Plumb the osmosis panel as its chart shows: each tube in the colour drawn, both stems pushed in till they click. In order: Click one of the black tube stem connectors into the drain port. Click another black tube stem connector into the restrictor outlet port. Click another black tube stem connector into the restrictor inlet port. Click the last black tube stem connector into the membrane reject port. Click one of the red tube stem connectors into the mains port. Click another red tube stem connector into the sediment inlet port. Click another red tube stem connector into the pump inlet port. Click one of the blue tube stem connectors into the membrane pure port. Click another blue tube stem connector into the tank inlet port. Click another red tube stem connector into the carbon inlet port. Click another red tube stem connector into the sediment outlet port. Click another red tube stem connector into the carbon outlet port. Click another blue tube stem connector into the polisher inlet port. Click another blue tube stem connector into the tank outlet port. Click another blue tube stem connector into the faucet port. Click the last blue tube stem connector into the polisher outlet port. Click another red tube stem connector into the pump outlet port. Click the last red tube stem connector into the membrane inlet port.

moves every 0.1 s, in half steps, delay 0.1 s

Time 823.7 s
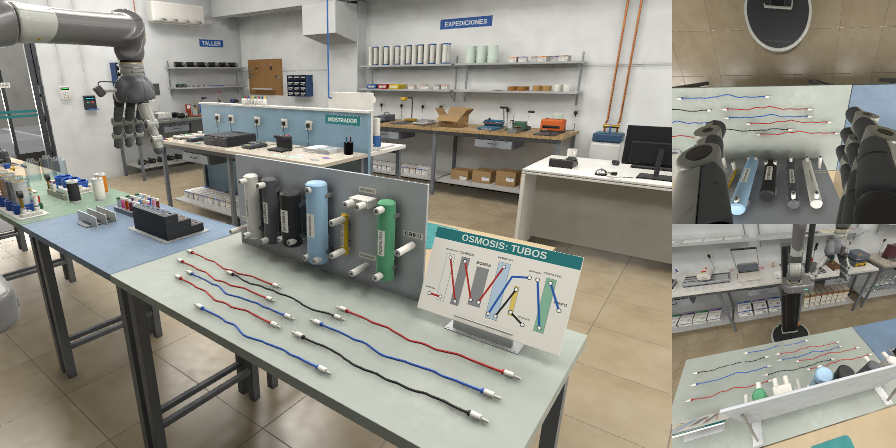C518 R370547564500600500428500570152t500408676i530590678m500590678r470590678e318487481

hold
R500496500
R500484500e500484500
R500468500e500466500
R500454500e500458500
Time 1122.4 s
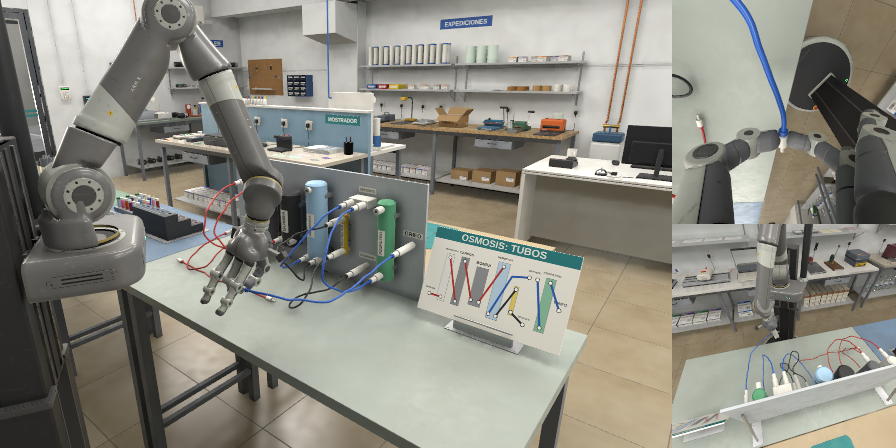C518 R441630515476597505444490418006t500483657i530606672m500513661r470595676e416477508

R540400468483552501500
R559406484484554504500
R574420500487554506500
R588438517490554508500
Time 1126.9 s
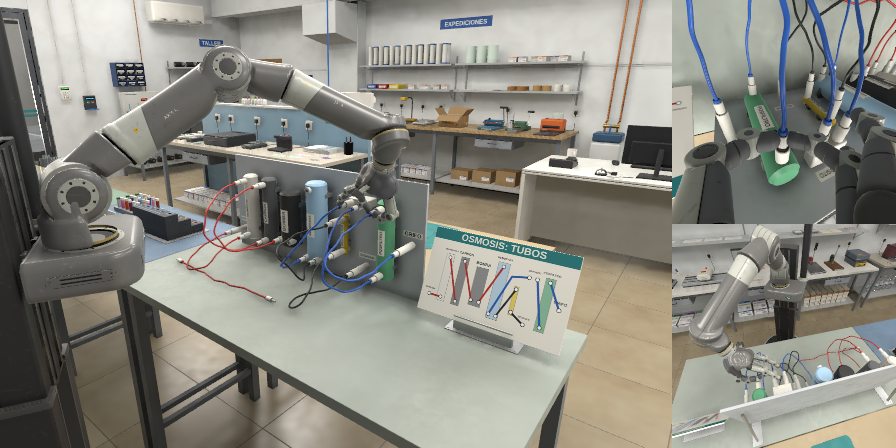C518 R526599564489587549431458559006t500483657i530595676m500513661r470594676e442504516

R518498525
R514498520
hold
hold
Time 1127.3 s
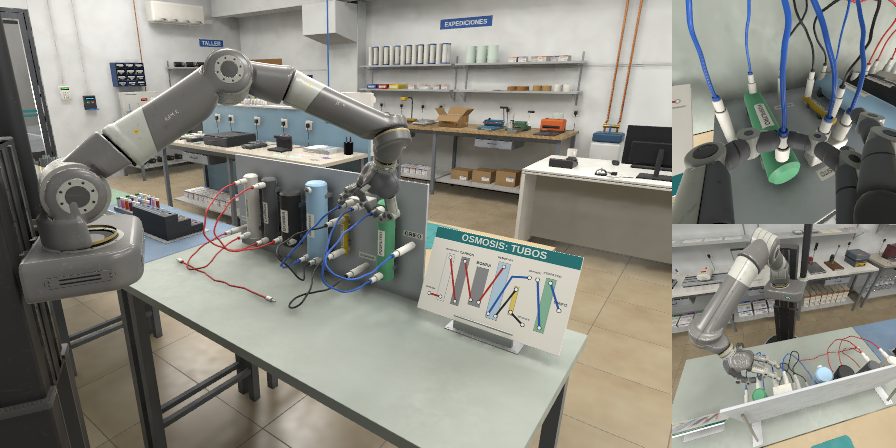C518 R526599565489587549431458559006t500483657i530595676m500513661r470594676e443505516

R511498516
R508500510
R506500506
R503500502
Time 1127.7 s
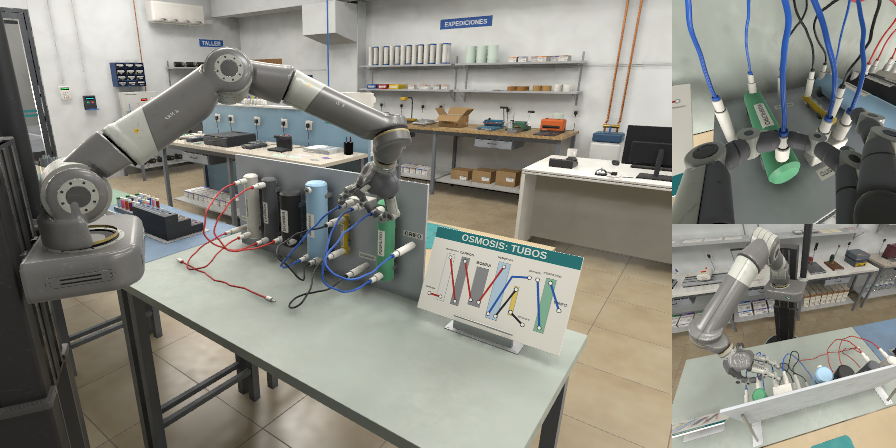C518 R526599565490586549431458559006t500483657i530595676m500513661r470594676e443505516

R500500500
R498500499
R498500496
Rt500518488i500498501m500469477r500498501
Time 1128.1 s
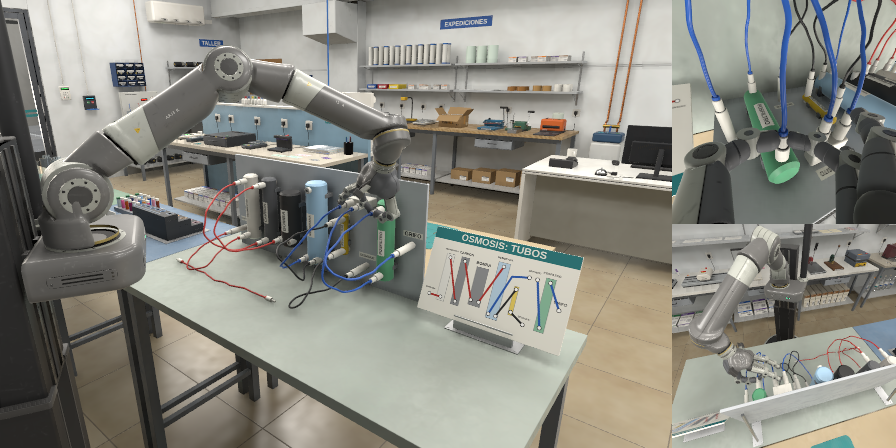C518 R526599565490586549431458559006t500483657i530595676m500513661r470594676e442504516

Rt500515491i500495502m500474482r500495502
Ri500497502r500497501
R499500497t500512493i500499501m500478486r500499500
R500500500t500504498i500502499m500492496r500502499
Rt500499500m500501500
Rt500498500m500502500
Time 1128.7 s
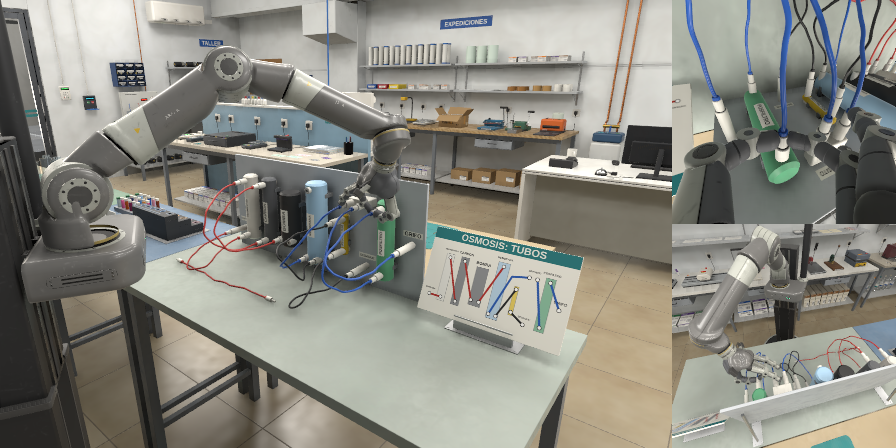C518 R526598565490586549431458559007t500483658i530592677m500513661r470591677e442504516

R498500499t500497500m500503500r500501500
R488486488500496500500t500496500m500503500
R474472473499492497500t500492500i500514493m500508499r500515493
R448464455497484493500t500492500i500520489m500506499r500520489
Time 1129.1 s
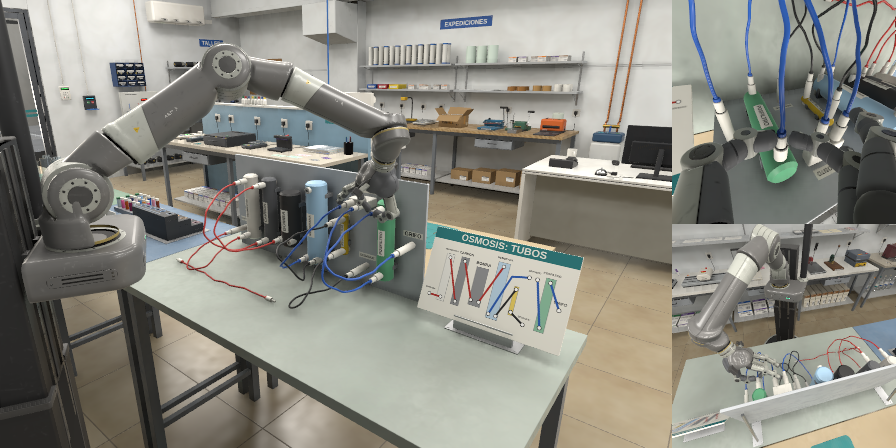C518 R525597563489586549430458558014t500479658i530594676m500517661r470594677e441503515

R423468445494476490500t500497500r500519489
R411478442493472489500t500501500i500515490r500515490
R404490443491472488500i500511492r500513490
R401498448492470486500i500510492
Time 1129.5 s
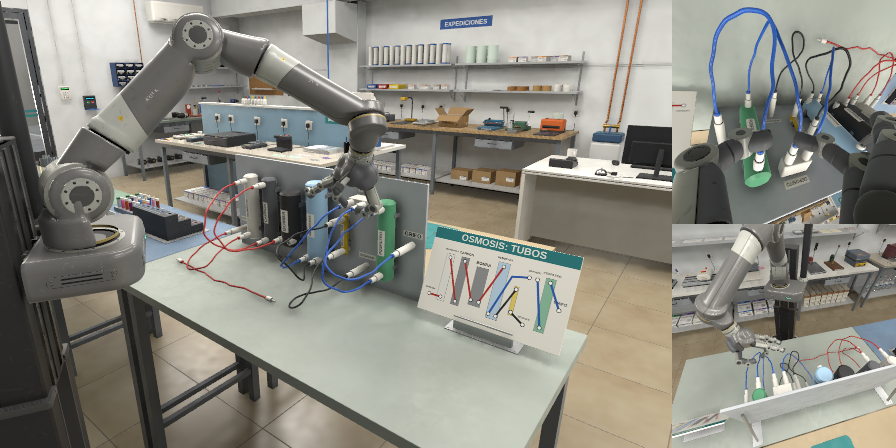C518 R508591551488589544417467546024t500475657i530616664m500522660r470617664e429488512

R397504455494466487500r500505495
R394512463497464486500i500504497
R394520472498464485500r500502498
R395528482500462484500r500503497
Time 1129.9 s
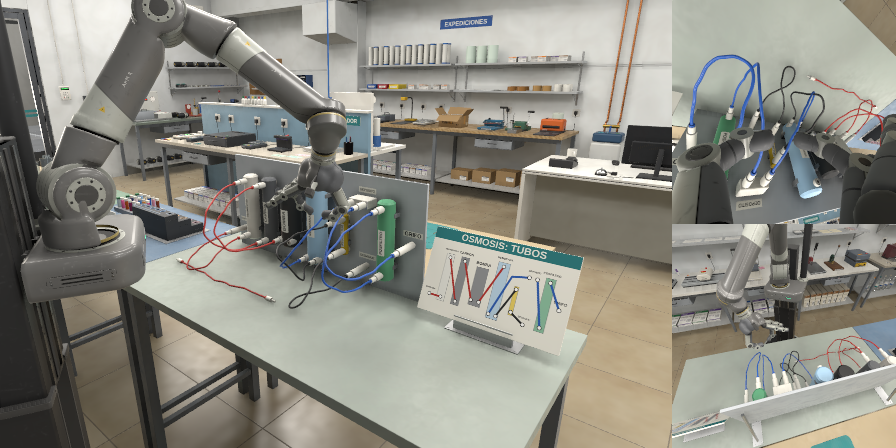C518 R485593542489592539405479524023t500476658i530625657m500522660r470620661e413475507

R395536493502458485500r500503497
R399546505503458488500r500505496
R403552510501460487500
R406556517501460487500r500505496
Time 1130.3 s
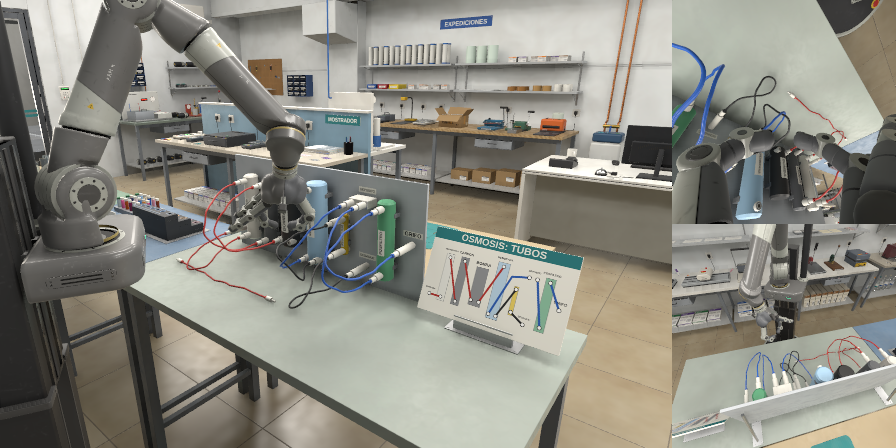C518 R462602541489592537401491493023t500476658i530625657m500522660r470621661e402469502

R407558519500460488500r500504496
R412562522500462488500r500502498
R413564525498464487500
R414566528498466487500
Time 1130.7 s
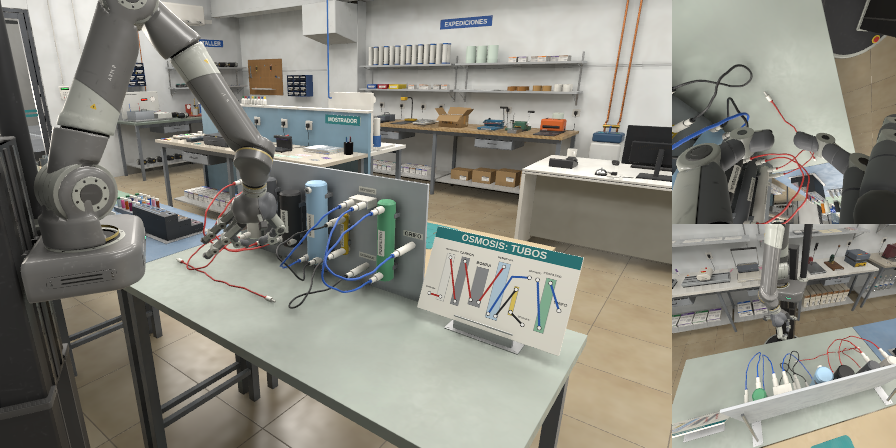C518 R442615545488593533407501464023t500476658i530625657m500522660r470625657e399468503

R417568530497468489500
R422570533494470490500
R427572540493472491500
R432574548491474492500
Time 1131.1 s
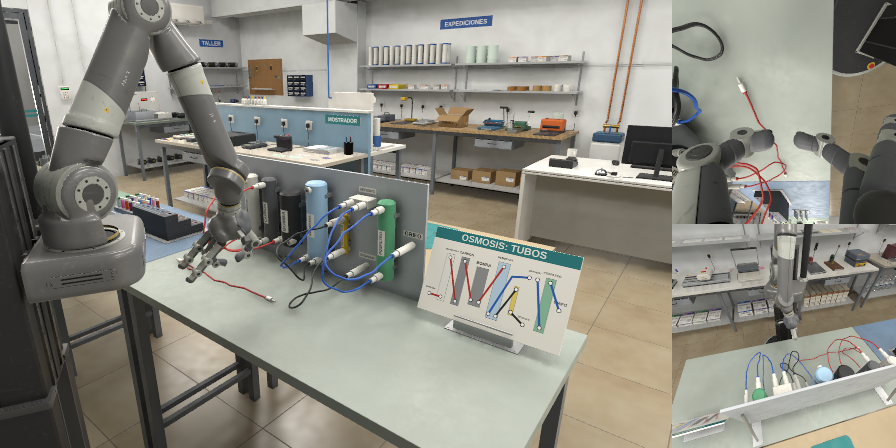C518 R424631552488596527418507443023t500476658i530625657m500522660r470625657e401472512

R440574555490476494500
R457570568489478496500
R477564582488480500500
R502554594491484504500
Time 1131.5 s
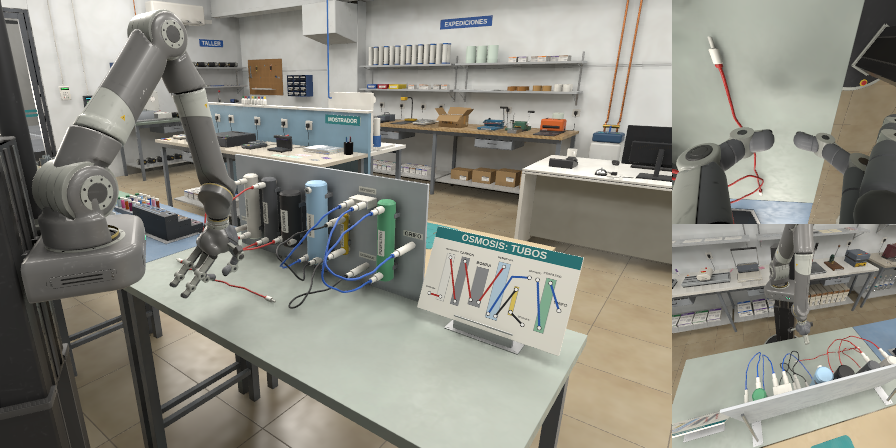C518 R413647566488598517431504428023t500476658i530625657m500522660r470625657e402483531

R522544597491488507500
R538534588493490508500
R543528577499494506500
R535520555500498504500
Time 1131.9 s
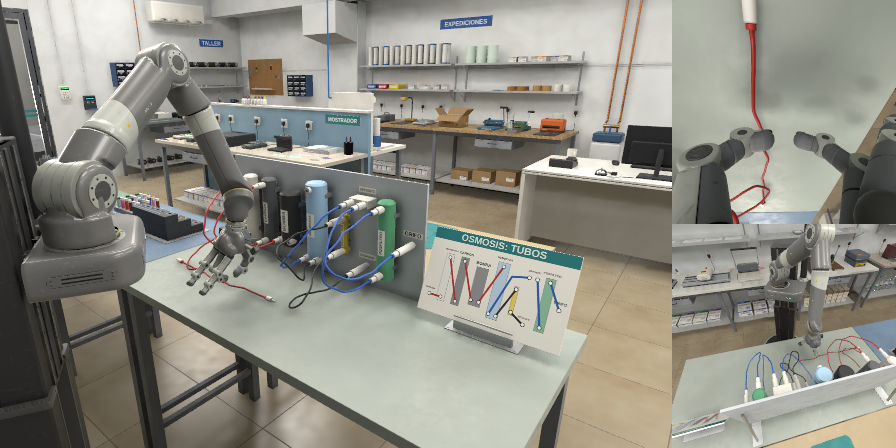C518 R418657586482598509438495422023t500476658i530625657m500522660r470625657e396499550

R523512532
R512506514503500499500
hold
hold
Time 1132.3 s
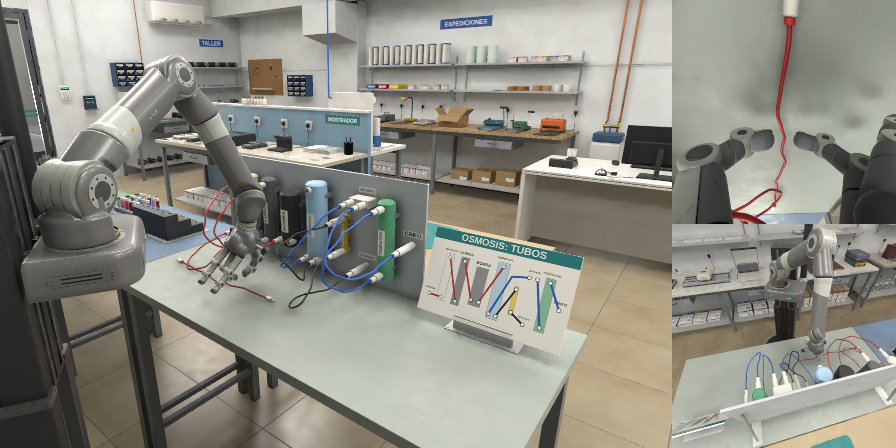C518 R422659592480598509438495422023t500476658i530625657m500522660r470625657e398506554

hold
R498512503500492500500
R498528508498482499500
R498542508499478497500
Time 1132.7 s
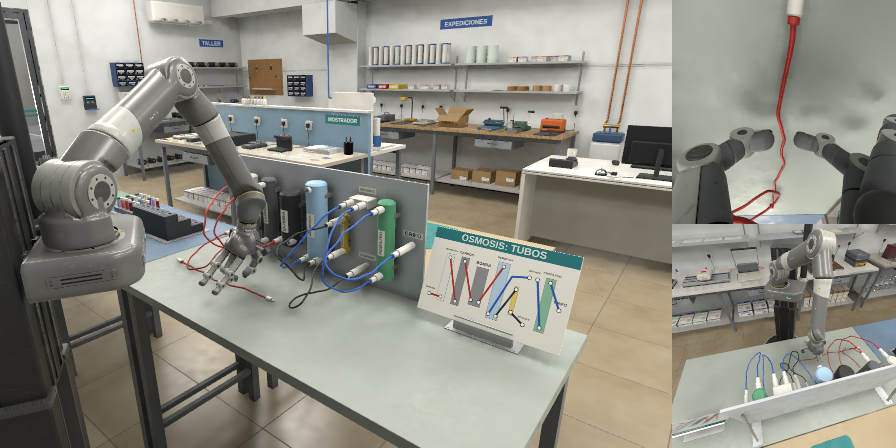C518 R422661593480598508442495419023t500476658i530625657m500522660r470625657e398507555

R496544507499480497500
R498532503499488497500
R500518500
hold
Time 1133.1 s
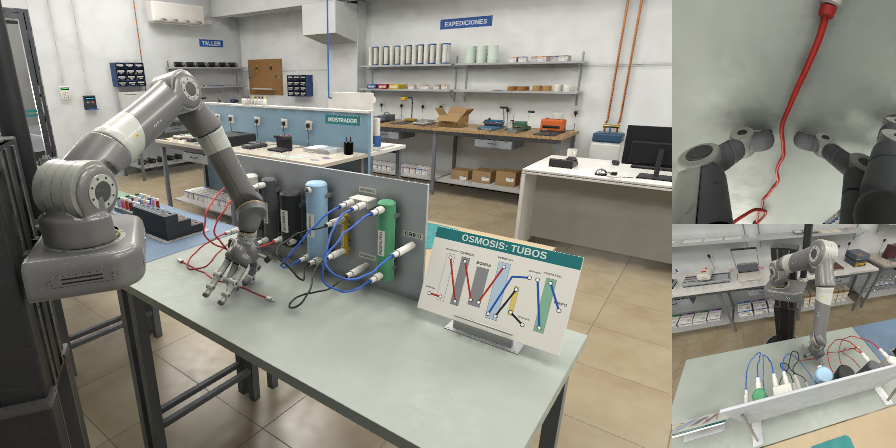C518 R422669594481598505452495412023t500476658i530625657m500522660r470625657e399515559

hold
R501502498t500503501m500496500
Rt500504501m500495500
Rm500495500
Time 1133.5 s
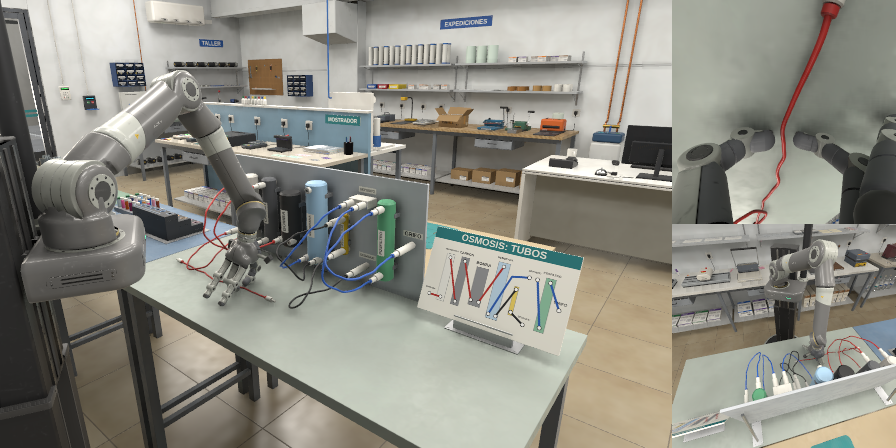C518 R422670594481598505452495412020t500477657i530625657m500520660r470625657e399515559

Rt500503501m500495500
R499502497499500502500t500503501m500495500
Rt500503500m500495500
Rt500503500m500495500
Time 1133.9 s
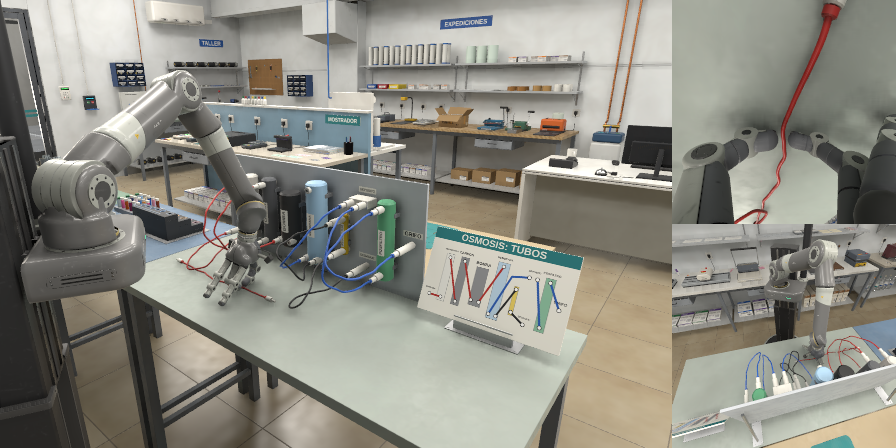C518 R422669594481598505452495412010t500481658i530625657m500514660r470625657e399515559

Rt500504500m500495500
Rm500495500
Rt500504501m500496500
Rt500504501m500496500
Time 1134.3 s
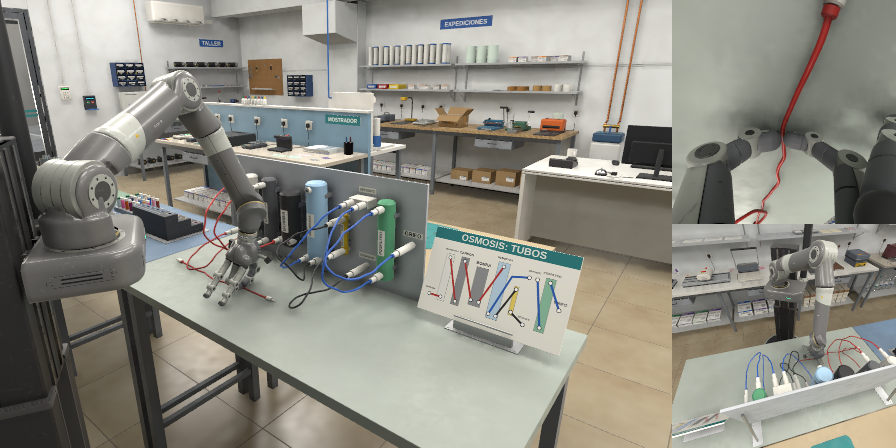C518 R422670594481598505452495412000t500485658i530625657m500509660r470625657e399515559

Rt500504500m500495499
Rt500502500m500494499
Rt500505497i500498501m500490494r500497503
Rt500511493i500495504m500482488r500493506
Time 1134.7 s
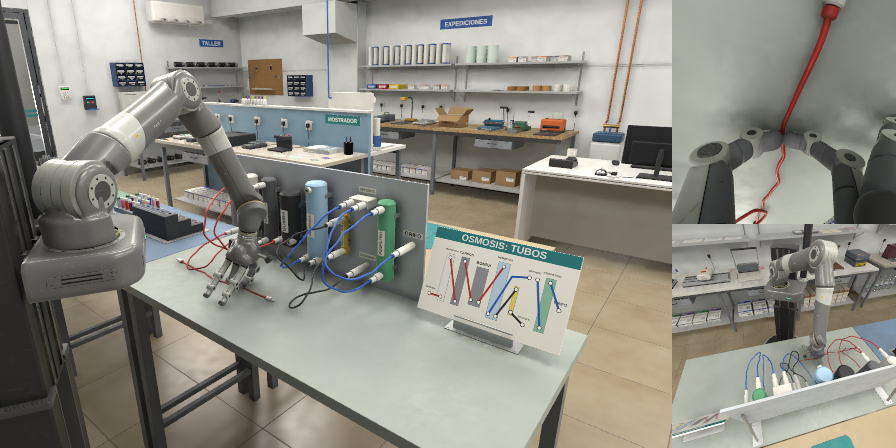C518 R422669594481598505452495412000t500486659i530625657m500508661r470625657e399515559

Rt500515490i500493506m500476482r500493506
Ri500492506r500492506
Ri500492506r500492506
Ri500492506r500492506
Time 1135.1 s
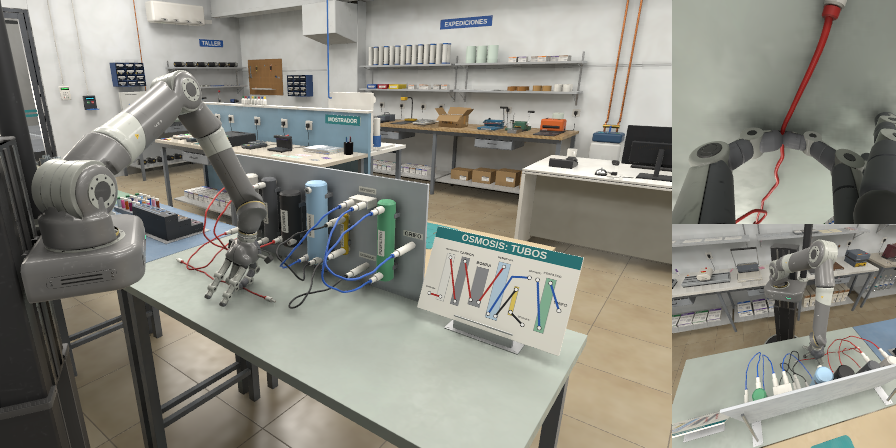C518 R422669594481598505452495412000t500487658i530617663m500508661r470616664e399515559

Ri500492506r500492505
Rr500492505
R498502499i500492505r500492505
R495492492499498502500i500492505r500492505
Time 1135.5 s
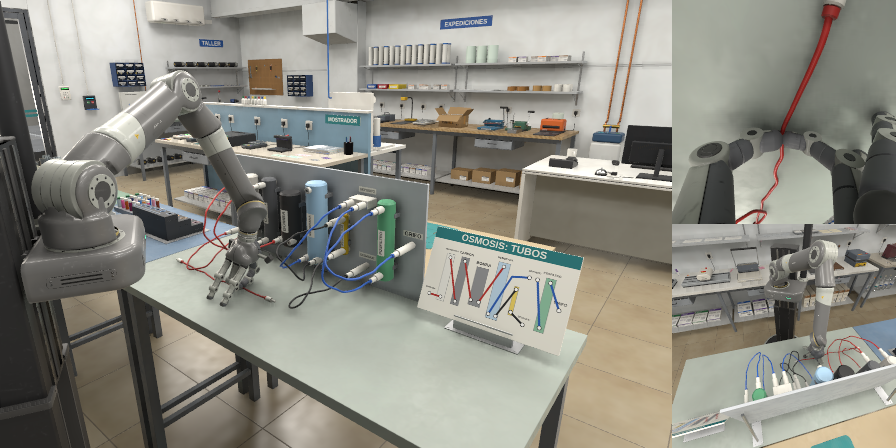C518 R422669594481598504452494413000t500487658i530616665m500508661r470606670e399516559

R490482482496496502500i500492505r500493504
R481480470495492501500i500492505r500496502
R475482460494488499500t500513492i500492505m500478485r500498501
R472488453494484499500t500510494i500492505m500483489r500497501
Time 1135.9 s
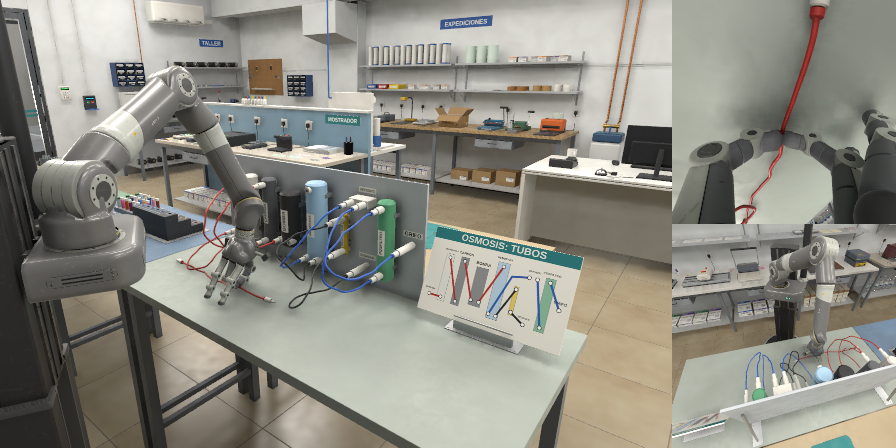C518 R418666589479598499456490411000t500487658i530606671m500508661r470599675e397513558

R472494453494480499500t500507496i500491504m500487492r500497501
R472496453496478500500i500494503
R470498452496476500500i500496502r500497501
R470500452497472498500i500497501
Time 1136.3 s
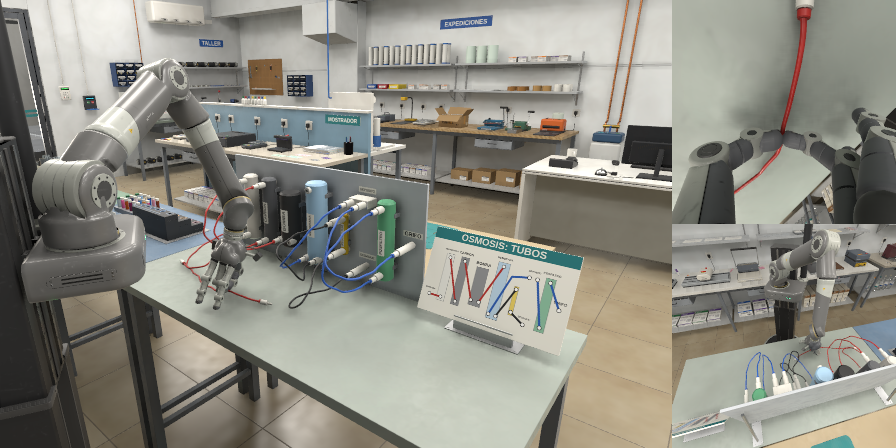C518 R412665578481598493470487405000t500486658i530597676m500508661r470596676e392508557

R472502453497468498500t500509495m500485490r500499500
R473508456498466499500t500510494i500499500m500483489
R475510460498468499500t500512493m500480487
R482510471498474499500t500513492m500478485
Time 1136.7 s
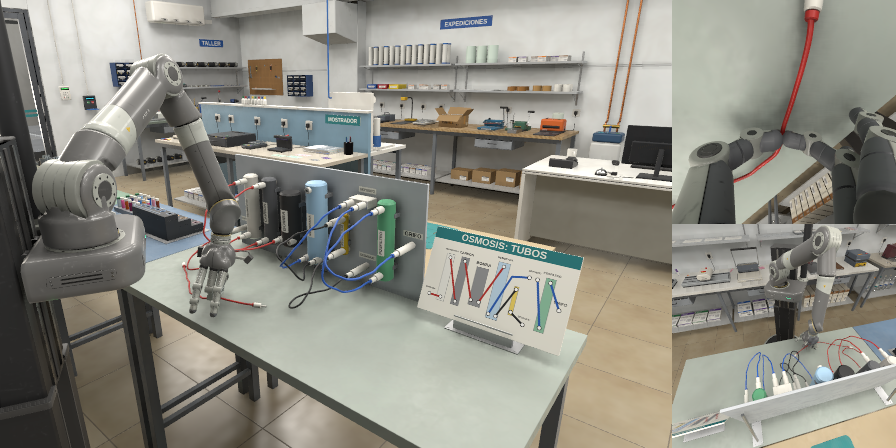C518 R407666569484598488491486401000t500487658i530594676m500508661r470594676e389506556

R489508484500482500500t500515491m500476483
R495504492t500514491m500477484
R499500497500498500500t500513492i500499500m500479485r500499500
Rt500509495i500497501m500484490r500497501
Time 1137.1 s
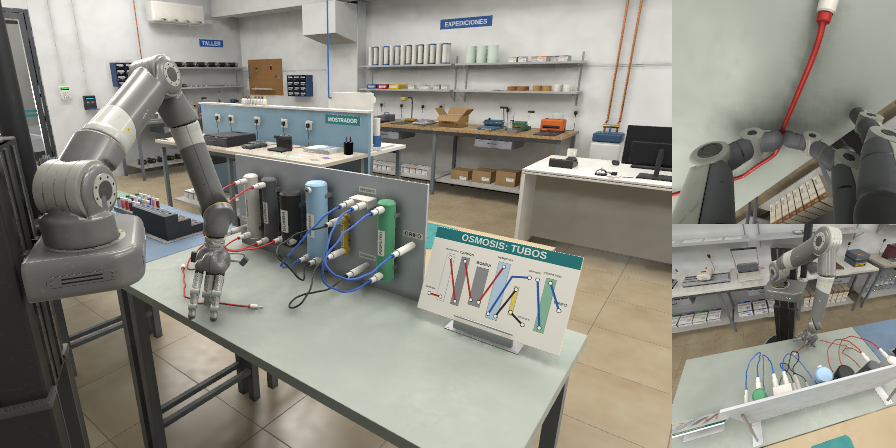C518 R404667565487598486505486401000t500487658i530594676m500507662r470594676e388506556

R500500500t500508496i500498501m500487492r500498501
Ri500500501r500500501
Rt500508495i500501500r500501500
Ri500501499m500486491r500501499
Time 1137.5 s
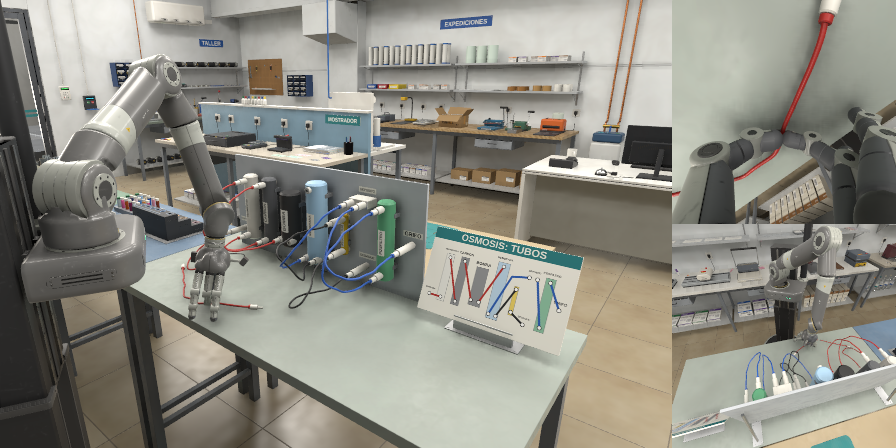C518 R404667565487598486505486401000t500487659i530593677m500508662r470593677e388506556

R501502498i500501499r500501499
hold
R500500500
hold
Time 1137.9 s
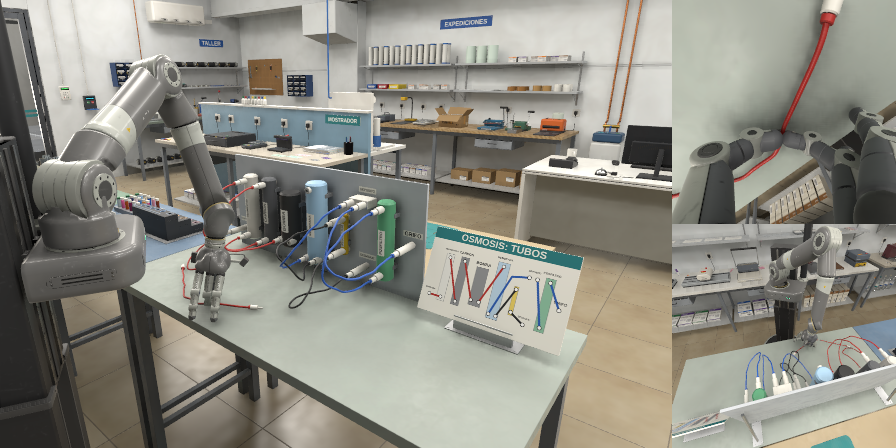C518 R404668565487598486505486401000t500487659i530594676m500508662r470594676e388506556

hold
hold
R513500489500504500500
R525500478500508500500
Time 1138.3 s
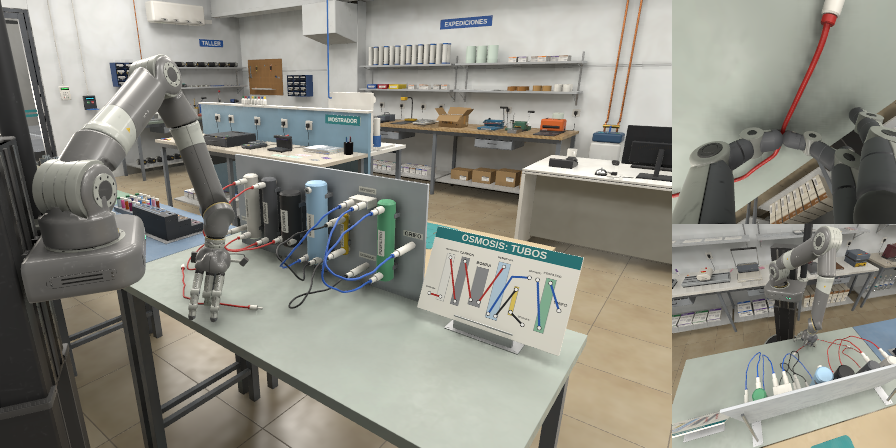C518 R404667564487598486505486401000t500487659i530594676m500508662r470594676e388506556

R537500469500512500500
R542498464500516500500
R543498463500520500500
R543500463500522500500
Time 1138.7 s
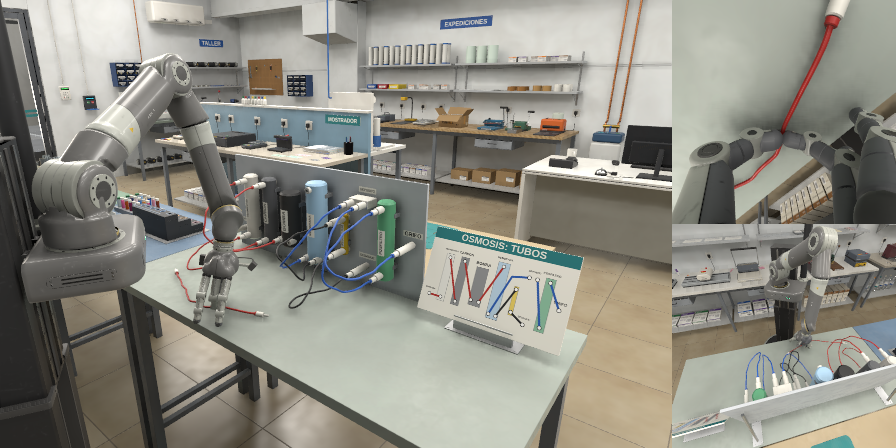C518 R413667558485598487494486401000t500487659i530594676m500508662r470594676e395505554

R545500464500522500500
R545500464500522500500
R543500463500520500500
R540500463500516500500
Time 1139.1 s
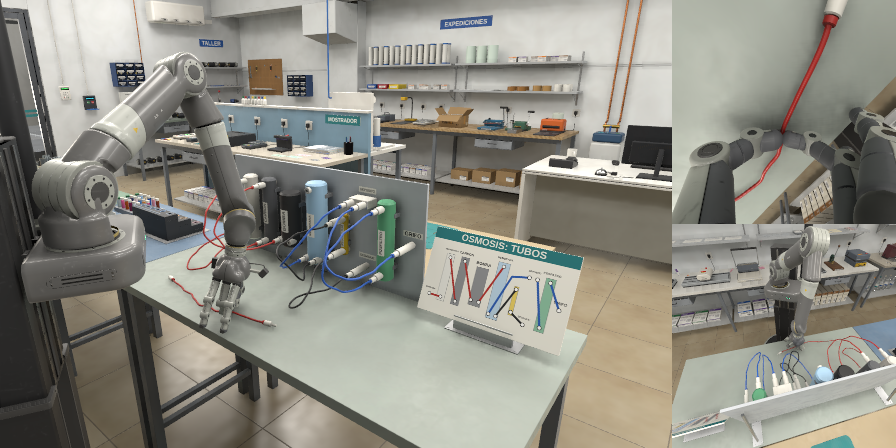C518 R422667550483598490478486403000t500487659i530594676m500508662r470594676e405505550

R533500471500512500500
R524500479498508499500
R513500489
hold
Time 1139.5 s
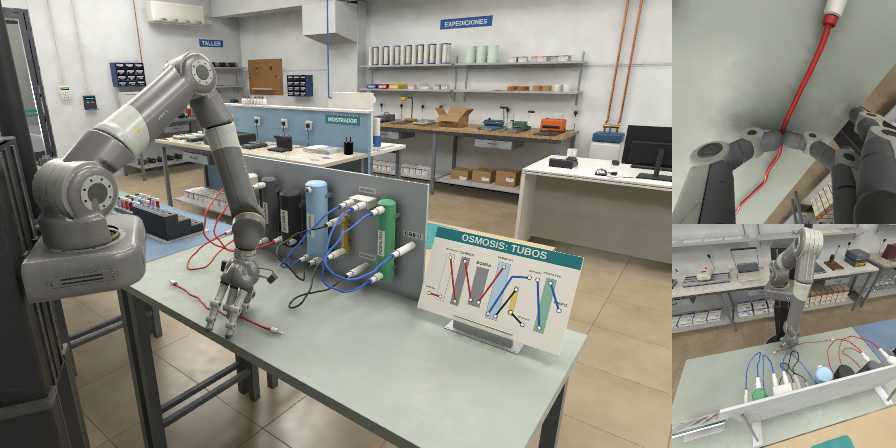C518 R429667544482598491470486406000t500487659i530594676m500508662r470594676e412505547

hold
hold
hold
Ri500501500m500487491r500501500
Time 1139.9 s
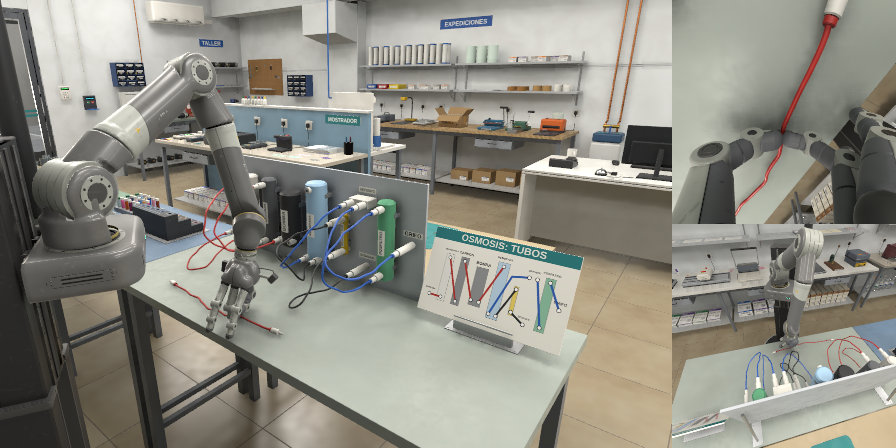C518 R429667544483598491470486406000t500487659i530594676m500508662r470594676e412505547

Rt500504497i500509496m500493494r500509496
Rt500496498i500520489m500505497r500520489
Rt500490499i500522486m500513498r500527483
Rt500489500i500522485m500514499r500521485
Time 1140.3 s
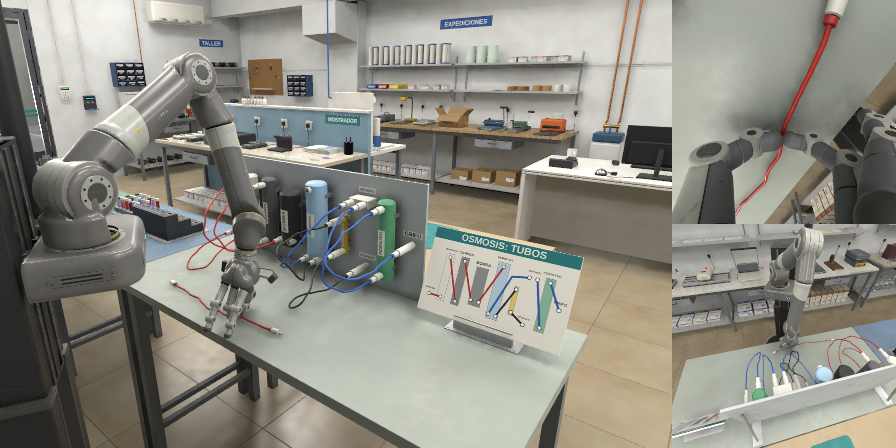C518 R429667544483598491470486406001t500485657i530607670m500509659r470607670e412505547

Ri500513490r500512490
Rt500496500i500507494
Rm500501500r500505496
hold
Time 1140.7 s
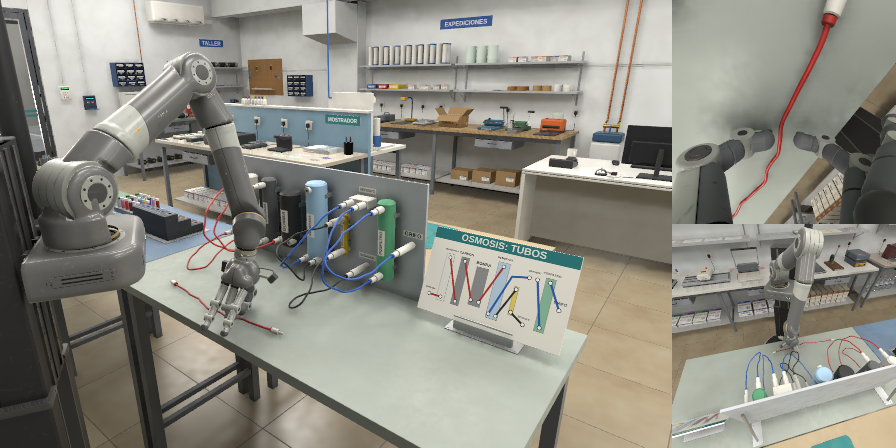C518 R429667544483598491470486406023t500476657i530623658m500522660r470620661e412505547

Ri500501499
hold
hold
R499496502502502501500
R492482505503504502500
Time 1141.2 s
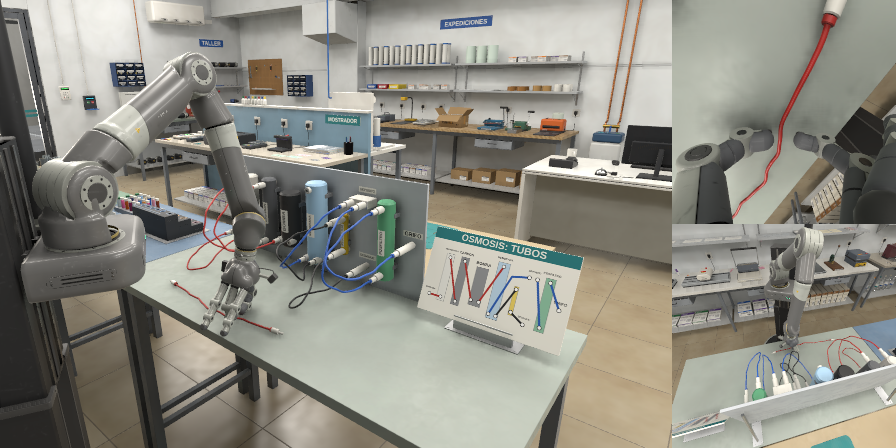C518 R429667544483598491470486406023t500476657i530624657m500522660r470623658e412505547

R482466515503508502500
R459458534505514503500e476460481
R436456553508516507500
R426464563508518507500
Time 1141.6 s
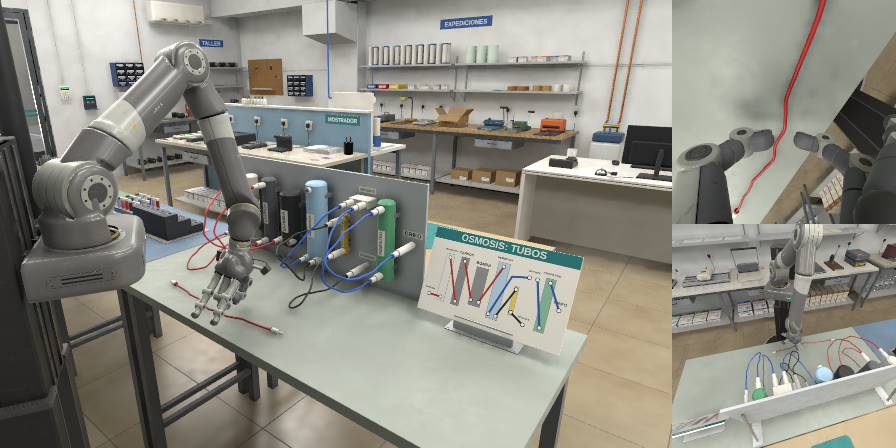C518 R422660550480598496462489408023t500476657i530624657m500522660r470623658e409499544

R421474567508518507500
R419482570508518507500
R420486571508516507500
R419490573508516507500
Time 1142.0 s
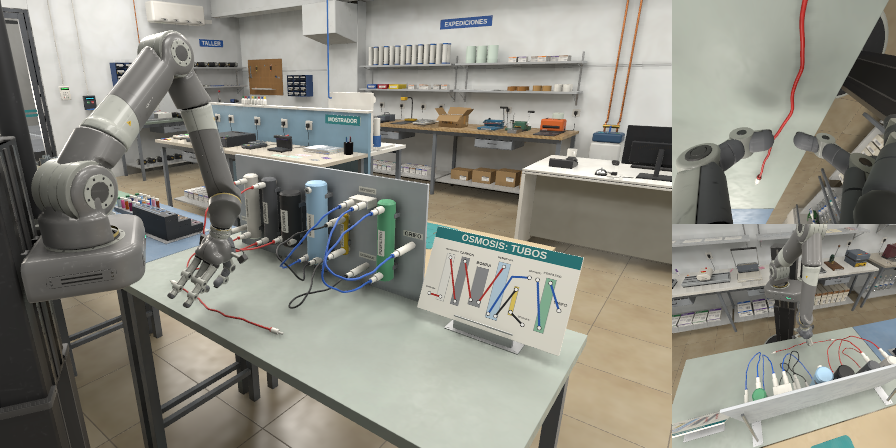C518 R405654565476597504451491413023t500476657i530624657m500522660r470623658e401493542

R418494572506516506500
R419500573507516504500
R419504573507518504500
R420510571507518504500
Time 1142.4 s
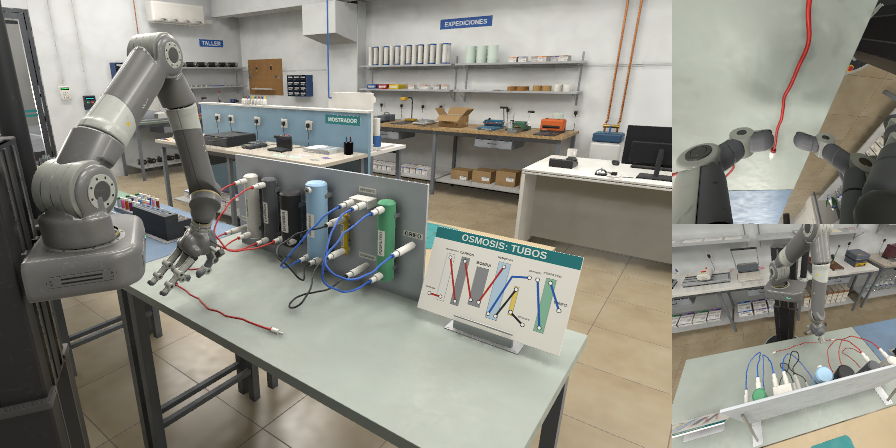C518 R389654579473596511442493419023t500476657i530624657m500522660r470623658e394493545

R423516571505518503500
R429522565503518502500
R439524557504516500500
R456520539504512500500
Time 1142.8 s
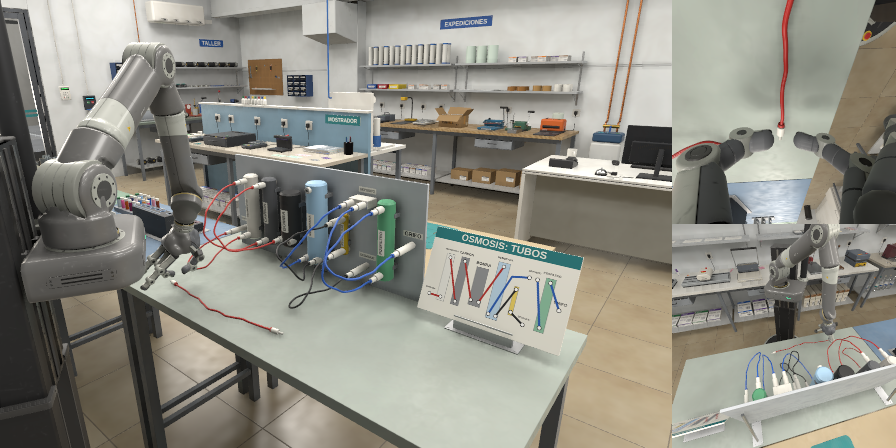C518 R370658596474595518430494429023t500476657i530624657m500522660r470623658e387498551

R476514525502508501500
R490506513
hold
hold
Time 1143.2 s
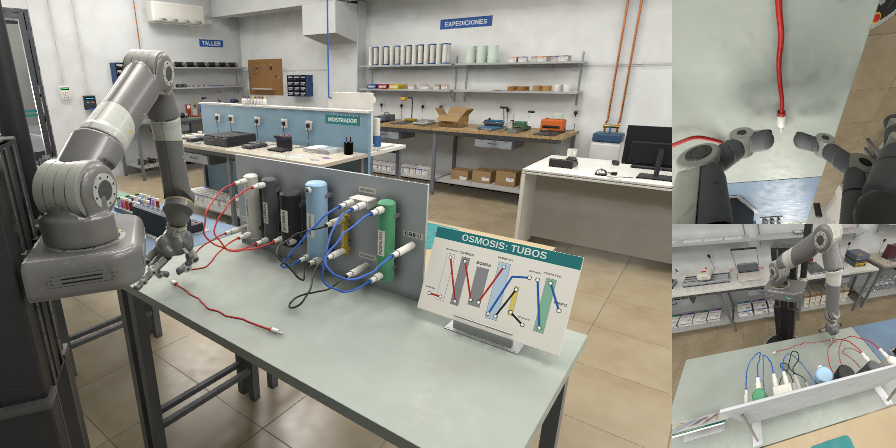C518 R364660601475595520426495433023t500476657i530624657m500522660r470623658e385502554

hold
hold
R500512500
R501526498
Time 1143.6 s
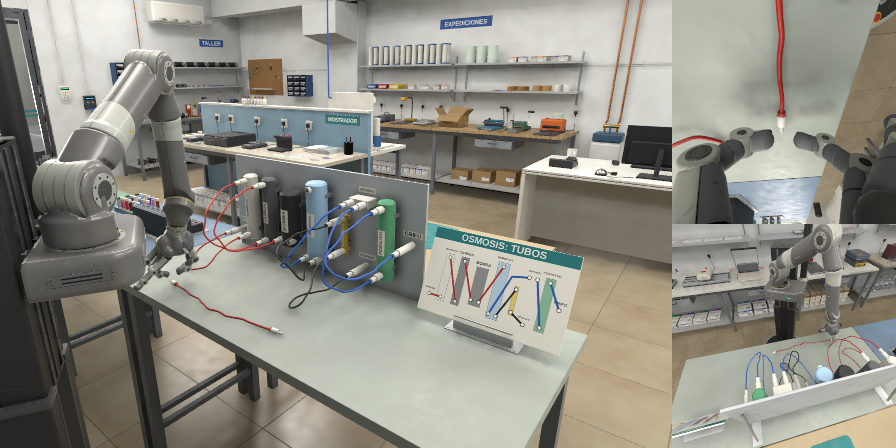C518 R365661601474594521426495433023t500476657i530624657m500522660r470623658e385502554

R503536499
R503538499
R500528500
R500516500
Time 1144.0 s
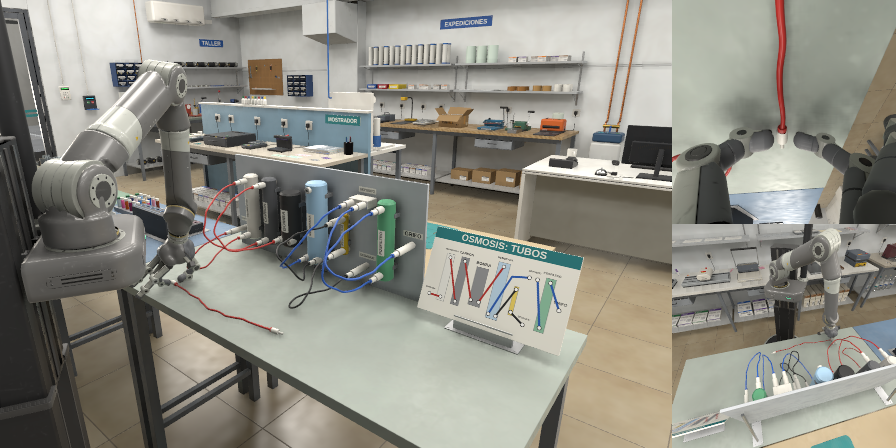C518 R365669601474595520426495433023t500476657i530624657m500522660r470623658e392508557

hold
Rt500500501
R501504498500502500500
hold
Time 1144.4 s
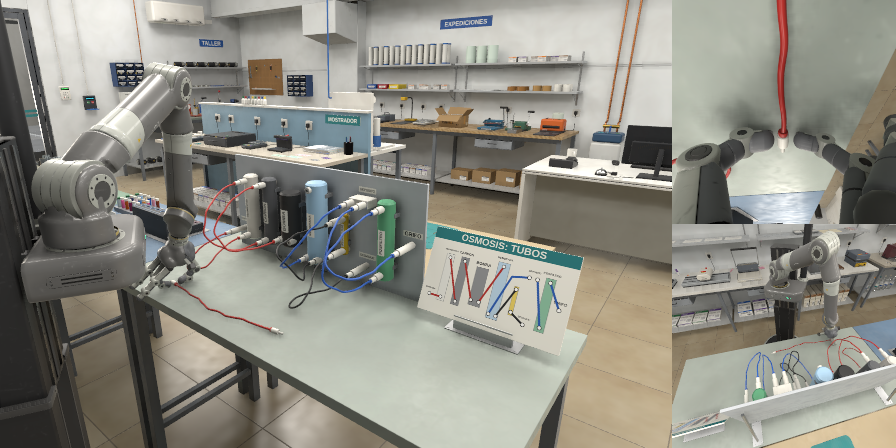C518 R365669601475594521426495433023t500476657i530624657m500522660r470623658e394510558

Rt500500502
Rt500503501m500496500r500501499
Rt500504501
Rm500496500
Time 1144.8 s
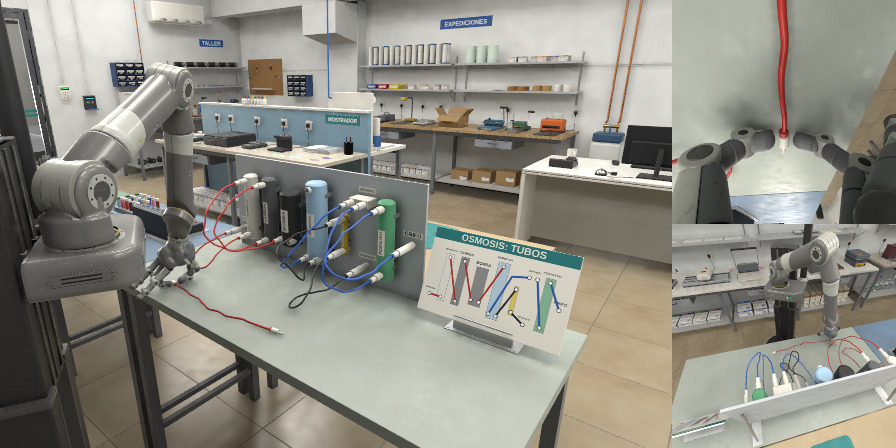C518 R365669601475595521426496433019t500478657i530624657m500520660r470623659e396511557

Rt500503501m500495500r500502498
Rt500503501
Rm500495500
Rt500503500m500499500
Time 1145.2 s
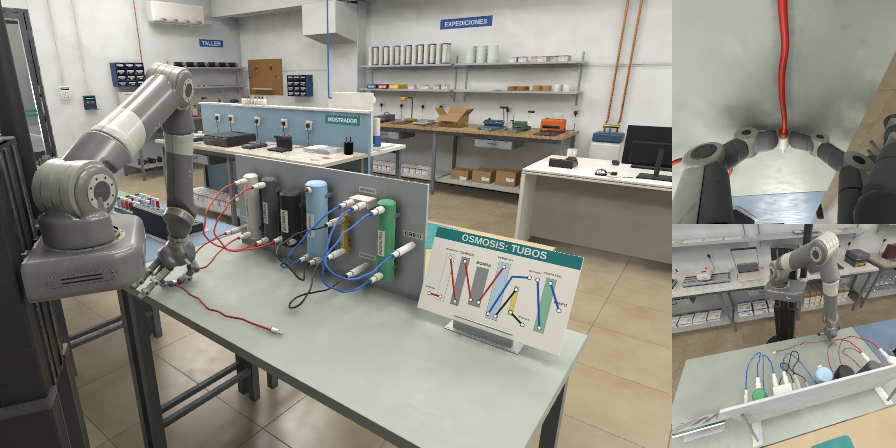C518 R365669601475595521426496433011t500481657i530624657m500515660r470622659e396511557

Rt500501499i500499501m500496498r500502498
R497504498t500506497i500496504m500488493r500499501
Rt500510494i500493506m500480488r500495504
Rt500511494i500492506m500480488r500492506
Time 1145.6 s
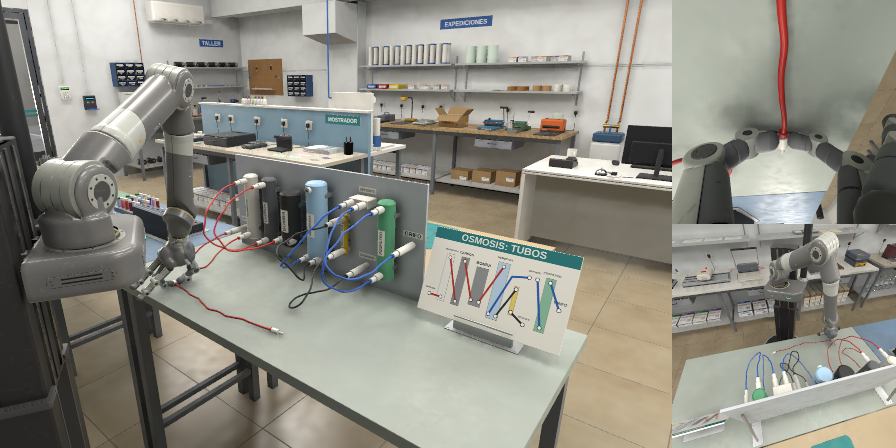C518 R365670601475595521426495433008t500482656i530623659m500513659r470621661e396511557

Rt500512494i500492506m500480488r500491507
Ri500492506r500492506
Rt500512494i500492505r500492505
Ri500492505m500479488r500495503
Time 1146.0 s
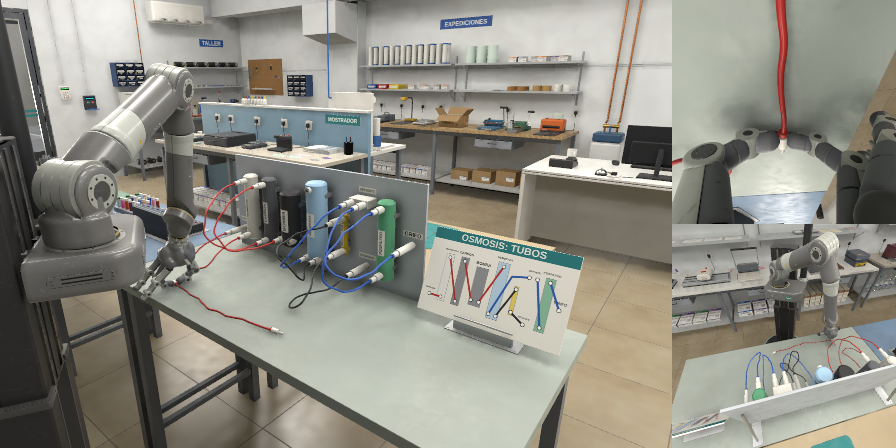C518 R365670601475595521426495433007t500483656i530613666m500513659r470611668e396511558

R499498497t500515492i500492505m500476484r500496502
R506480494498506503500t500520488i500492505m500469477r500495503
R514458488497516505500t500519489i500492505m500470478r500494503
R530440473493530512500t500517491i500491504m500473482r500492504
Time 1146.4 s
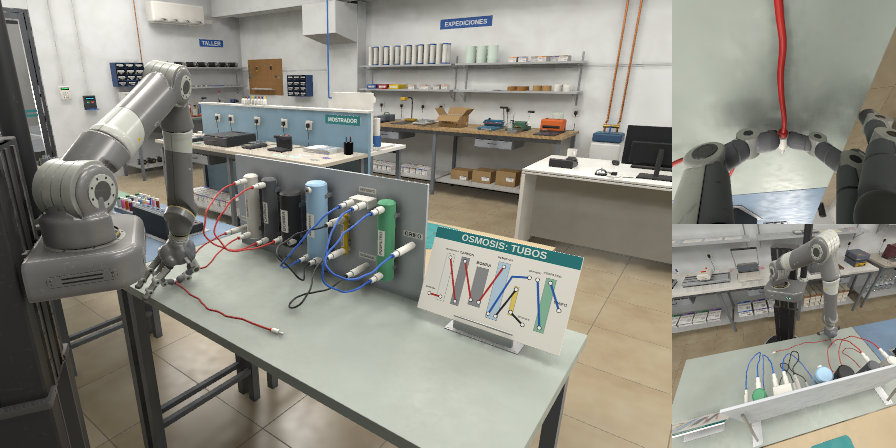C518 R366667601474594521423494436007t500483657i530603672m500513660r470604672e394509557

R544434461492544518500t500514493i500492504m500476485r500494503
R553434457496548523500t500516491i500494503m500473482r500495502
R555438458502548524500t500518489i500497501m500470478r500496502
R552442463507546520500t500520487i500499500m500467475
